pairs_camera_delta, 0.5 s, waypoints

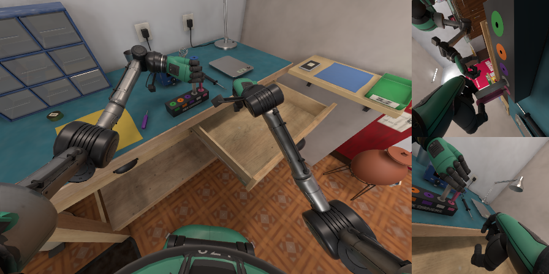R 110 -138 523, 0 23 97, -5 -97 23, 16, tips 18 25 107, 17 68 108, 6 43 74, -10 40 66, -21 39 59. L -16 -252 550, 75 -30 59, -62 -63 47, 3, tips 18 -34 106, 18 -58 108, 6 -44 68, -10 -41 61, -21 -40 55. Base. Head 5 44. Camera 1274, -1 -61 -79

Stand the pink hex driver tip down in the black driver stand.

R: position x=+0 y=+0 z=+0 rotation rx=+0.0 ry=+0.0 rz=-0.1 grip=-1 index index_x=+0 index_y=+0 index_z=+0 middle middle_x=+0 middle_y=+0 middle_z=+0 ring ring_x=+0 ring_y=+0 ring_z=+0 little little_x=+0 little_y=+0 little_z=+0 | L: position x=+0 y=+3 z=+3 rotation rx=+0.1 ry=+0.1 rz=-0.1 grip=+1 thumb thumb_x=+0 thumb_y=+1 thumb_z=+0 index index_x=+0 index_y=-1 index_z=+0 middle middle_x=+0 middle_y=+0 middle_z=+0 ring ring_x=+0 ring_y=+1 ring_z=+1 little little_x=+0 little_y=+1 little_z=+1 | base forward=+0 left=+0 turn_left=-0.1 | head pan=-0.4 tilt=+0.1
